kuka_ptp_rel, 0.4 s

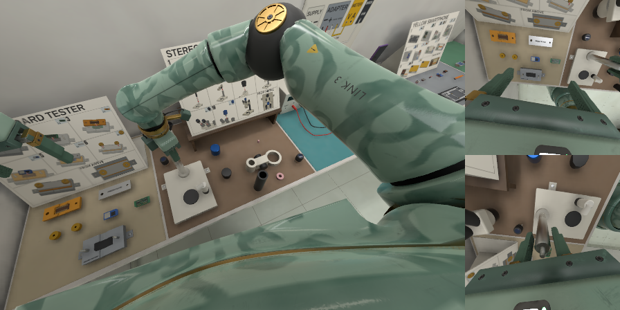R joints 105 -12 -119 71 131 -76 160, 451 97 167, 0 0 -100, -88 -47 0, 36. L joints 104 73 -88 119 136 -119 87, 404 346 309, 2 0 -100, 1 -100 0, 110. Torso joints 335. Base. Camera 133 -19 604, 50 -15 -85, -28 -96 0

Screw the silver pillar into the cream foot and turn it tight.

R: PTP_REL {A1 -5.60, A2 2.55, A3 8.10, A4 0.04, A5 -6.35, A6 -8.19, A7 -41.94}
